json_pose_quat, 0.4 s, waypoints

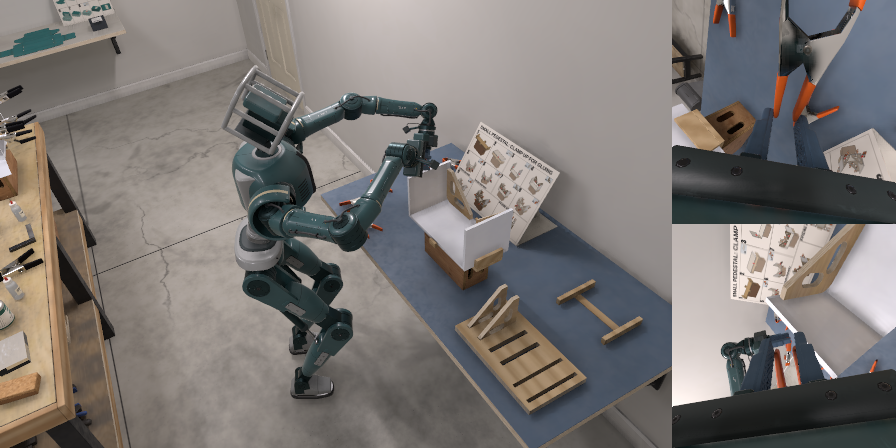R 542 -80 1160, 49 59 -64, -24 -61 -75, 25. L 582 214 944, -21 -51 -83, 63 58 -52, 25. Base. Camera 279 -1495 2163, -3 76 -65, 99 -6 -12
{"right": {"position": [0.542, -0.080, 1.160], "rotation": [0.382, -0.878, 0.219, -0.186], "gripper": 0.025}, "left": {"position": [0.582, 0.214, 0.944], "rotation": [0.004, -0.358, -0.888, 0.289], "gripper": 0.025}, "base": [0.000, 0.000, 0.000]}

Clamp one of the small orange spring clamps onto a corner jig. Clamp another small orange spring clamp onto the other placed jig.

{"right": {"position": [0.542, -0.079, 1.160], "rotation": [0.382, -0.878, 0.219, -0.187], "gripper": 0.015}, "left": {"position": [0.582, 0.213, 0.943], "rotation": [0.003, -0.359, -0.888, 0.289], "gripper": 0.015}, "base": [0.008, -0.012, 0.017]}
